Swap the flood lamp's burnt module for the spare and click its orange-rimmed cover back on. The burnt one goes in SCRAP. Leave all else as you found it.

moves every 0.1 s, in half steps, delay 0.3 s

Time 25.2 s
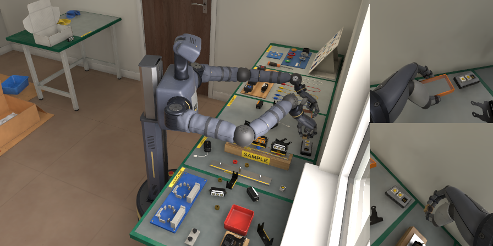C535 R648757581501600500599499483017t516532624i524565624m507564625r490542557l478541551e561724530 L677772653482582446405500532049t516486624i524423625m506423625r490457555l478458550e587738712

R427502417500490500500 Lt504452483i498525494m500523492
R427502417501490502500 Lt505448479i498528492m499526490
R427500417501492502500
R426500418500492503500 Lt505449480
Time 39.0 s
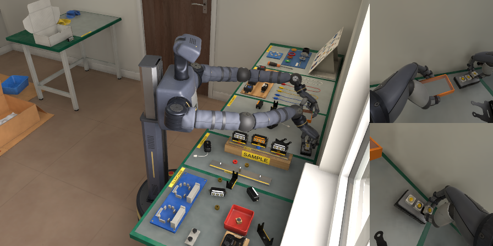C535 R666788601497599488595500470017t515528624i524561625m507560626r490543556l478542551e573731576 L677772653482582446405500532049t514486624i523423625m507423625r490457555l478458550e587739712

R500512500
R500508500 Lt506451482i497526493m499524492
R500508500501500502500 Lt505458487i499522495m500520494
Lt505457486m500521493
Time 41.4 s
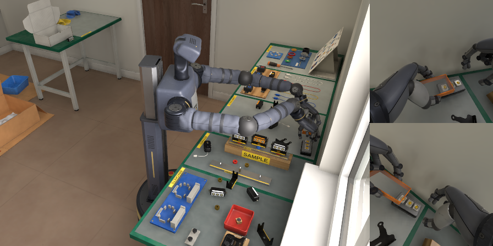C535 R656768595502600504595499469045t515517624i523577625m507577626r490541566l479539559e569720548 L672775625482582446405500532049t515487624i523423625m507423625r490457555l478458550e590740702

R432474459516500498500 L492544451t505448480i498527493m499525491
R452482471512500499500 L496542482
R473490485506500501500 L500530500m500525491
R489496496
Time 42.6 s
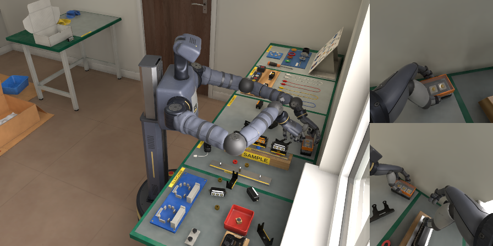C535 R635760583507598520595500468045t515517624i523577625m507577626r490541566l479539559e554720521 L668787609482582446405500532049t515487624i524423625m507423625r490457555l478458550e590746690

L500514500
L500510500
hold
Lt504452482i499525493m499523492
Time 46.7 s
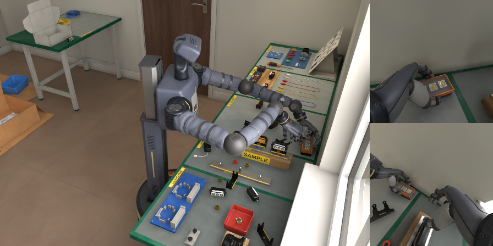C535 R635760583507598520595500468045t515517624i523577625m507577626r490541566l479539559e554720521 L668791608482582445406501533055t515489624i523419625m505420625r490457555l478458550e590747690

L502488509i501495500m501494500l500501504
L505472516t499500500r500501503
L508452527r500500502l500500502
L509436531r500500502e507466525
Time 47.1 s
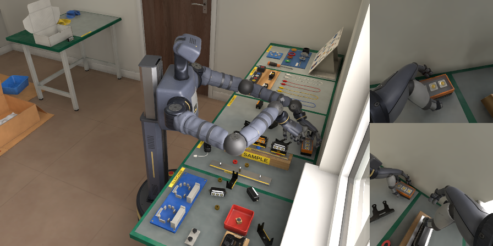C535 R636760583507598520595500468045t515517624i523577625m507577626r490541566l479539559e554720521 L669791609482582446406501533082t515502624i523405626m506405626r490459561l478460555e590747691

L510426533r500500502e505462526
L509428528r500500502l501500502e506464518
L506444521r500500502e504470515
L503462513
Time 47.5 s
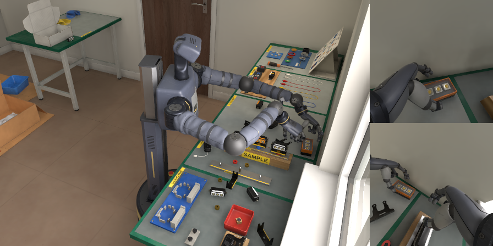C535 R636760583507598520595500468045t515517624i523577625m507577626r490541566l479539559e554720521 L671779615482582446405501533081t515501624i524405626m506405626r490460564l478460557e591741696

L502484506l500501501
L501494502
hold
hold
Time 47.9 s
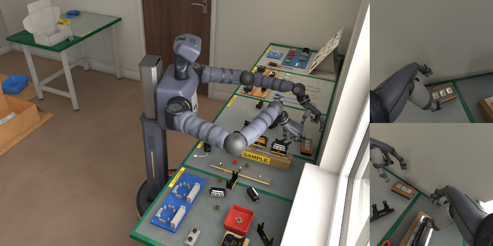C535 R635760583506598520595500468045t515517624i523577625m507577626r490541566l479539559e554720521 L672768619482582446405501533081t515501624i524405626m506405626r490460566l479460559e591736698

hold
hold
hold
hold
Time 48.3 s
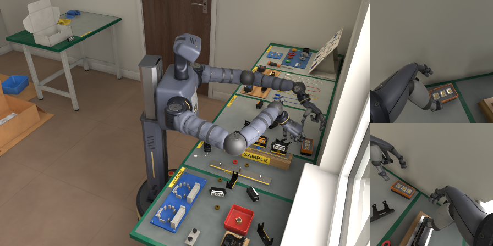C535 R636760583507598520595500468045t515517624i523577625m507577626r490541566l479539559e554720521 L672768619482582446406501533081t515501624i524405626m506405626r490460566l478461560e591736698

hold
hold
hold
hold
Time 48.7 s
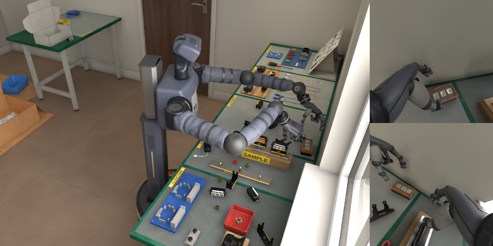C535 R636760583507598520595500468045t515517624i523577625m507577626r490541566l479539559e554720521 L672768619482582446406501533081t515501624i524405626m506405626r490460566l478461560e591736698

done
